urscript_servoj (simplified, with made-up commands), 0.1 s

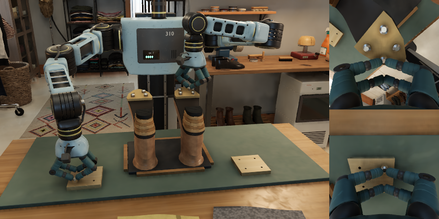R joints 80 33 -90 50 -93 81 -73, 608 -301 904, 0 0 -100, 0 -100 0, 4, tips 19 -9 109, 19 11 109, -19 6 107, -19 -6 107. L joints 96 35 -80 116 -80 99 -53, 382 76 1078, 0 0 -100, -71 -70 0, 4, tips 19 9 110, 19 -11 110, -19 -6 107, -19 6 107. Torso joints 729. Base. Camera 1311 -145 1383, -92 12 -37, 13 99 0
right: servoj([1.4048, 0.5818, -1.5754, 0.8782, -1.6169, 1.4072, -1.2724])
right: rq_move(246)
right: set_thumb([0.019, -0.009, 0.109])
right: set_index([0.019, 0.011, 0.109])
right: set_middle([-0.019, 0.006, 0.107])
right: set_ring([-0.019, -0.006, 0.107])
left: servoj([1.6678, 0.6076, -1.4048, 2.0197, -1.4018, 1.7294, -0.9283])
left: rq_move(247)
left: set_thumb([0.019, 0.009, 0.110])
left: set_index([0.019, -0.011, 0.110])
left: set_middle([-0.019, -0.006, 0.107])
left: set_ring([-0.019, 0.006, 0.107])
set_torso([0.729])
set_base([0.000, 0.000, 0.0000])

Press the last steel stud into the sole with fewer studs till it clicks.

right: servoj([1.4047, 0.5817, -1.5755, 0.8793, -1.6170, 1.4074, -1.2711])
right: rq_move(255)
right: set_thumb([0.019, -0.005, 0.106])
right: set_index([0.019, 0.003, 0.104])
right: set_middle([-0.019, 0.002, 0.104])
right: set_ring([-0.019, -0.001, 0.104])
left: servoj([1.6674, 0.6066, -1.4054, 2.0184, -1.4023, 1.7291, -0.9286])
left: rq_move(255)
left: set_thumb([0.019, 0.003, 0.106])
left: set_index([0.019, -0.001, 0.102])
left: set_middle([-0.019, -0.001, 0.104])
left: set_ring([-0.019, 0.001, 0.104])
set_base([0.000, 0.000, 0.0005])
